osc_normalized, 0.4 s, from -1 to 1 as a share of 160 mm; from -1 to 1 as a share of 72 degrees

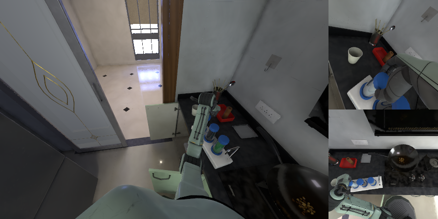R 665 260 181, 0 1 -100, 100 -8 0, 50, tips 20 21 148, 31 90 150, 8 90 150, -13 52 67. Base. Camera 84 62 766, 48 54 -69, 75 -66 0

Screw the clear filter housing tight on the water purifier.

[-0.003, 0.005, 0.003, 0.005, -0.003, -0.390, 0.38, 0.001, -0.033, 0.007, 0.005, 0.020, 0.007, 0.001, 0.019, 0.001, 0.000, 0.000, 0.000, 0.000, 0.000, 0.000]
